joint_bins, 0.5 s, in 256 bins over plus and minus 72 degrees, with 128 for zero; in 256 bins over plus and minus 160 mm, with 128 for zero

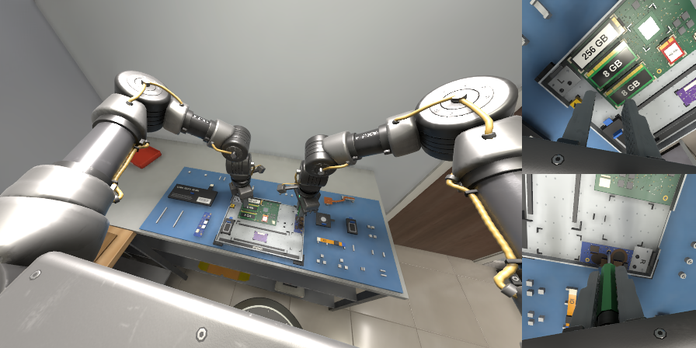R joints 102 -1 -129 96 -50 9 -109, 489 -45 116, 0 0 -100, 91 42 0, 16. L joints 97 21 -125 103 -57 -1 -64, 493 180 99, 0 0 -100, -81 -59 0, 30. Torso joints 801. Base. Head 14 48. Camera 126 19 695, 65 16 -74, 24 -97 0

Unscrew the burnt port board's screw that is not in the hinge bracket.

132 125 121 130 136 129 56 0 128 128 128 128 128 128 128 70 128 128 128 128 128 128
